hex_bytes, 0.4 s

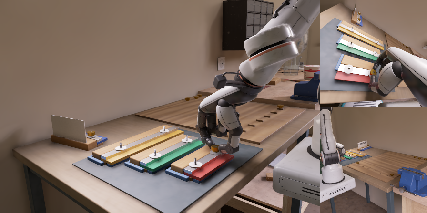R 137 281 647, 0 100 0, -45 0 89, 7, tips 21 45 155, 27 85 157, 9 63 99, -14 59 88, -30 57 79. Camera 317, -1 24 97, 100 4 0

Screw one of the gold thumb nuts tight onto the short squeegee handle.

7FD8017FF800800800E6A7E57658267E489682E800800800800800800800800800
